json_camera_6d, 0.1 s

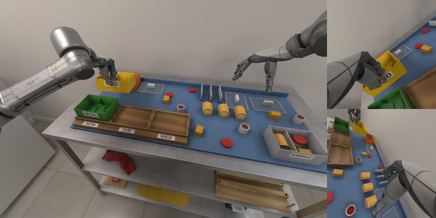R 324 -95 522, 0 74 67, -58 -55 61, 104, tips 9 -10 133, 25 112 135, 6 113 135, -11 113 131. L -230 -120 625, 0 68 74, -21 72 -66, 0, tips 18 -44 133, 25 -57 135, 7 -61 135, -11 -47 60. Base. Head 0 42. Camera 494, 0 -74 -67
{"right": {"position": [0.324, -0.095, 0.522], "rotation": [-0.818, 0.388, -0.425, -0.576, -0.548, 0.607], "gripper": 0.104, "thumb": [0.009, -0.010, 0.133], "index": [0.025, 0.112, 0.135], "middle": [0.006, 0.113, 0.135], "ring": [-0.011, 0.113, 0.131]}, "left": {"position": [-0.230, -0.120, 0.625], "rotation": [0.978, 0.154, -0.141, -0.209, 0.721, -0.660], "gripper": 0.000, "thumb": [0.018, -0.044, 0.133], "index": [0.025, -0.057, 0.135], "middle": [0.007, -0.061, 0.135], "ring": [-0.011, -0.047, 0.060]}, "base": [0.000, 0.000, 0.000], "head": [-0.002, 0.732]}

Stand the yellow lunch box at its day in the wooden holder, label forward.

{"right": {"position": [0.324, -0.095, 0.522], "rotation": [-0.818, 0.389, -0.424, -0.575, -0.548, 0.607], "gripper": 0.104, "thumb": [0.009, -0.010, 0.133], "index": [0.025, 0.112, 0.135], "middle": [0.007, 0.113, 0.135], "ring": [-0.011, 0.113, 0.131]}, "left": {"position": [-0.188, -0.095, 0.606], "rotation": [0.978, 0.157, -0.139, -0.209, 0.731, -0.649], "gripper": 0.000, "thumb": [0.022, -0.082, 0.111], "index": [0.020, -0.036, 0.124], "middle": [0.005, -0.037, 0.121], "ring": [-0.011, -0.046, 0.060]}, "base": [0.000, 0.000, 0.000], "head": [-0.001, 0.732]}
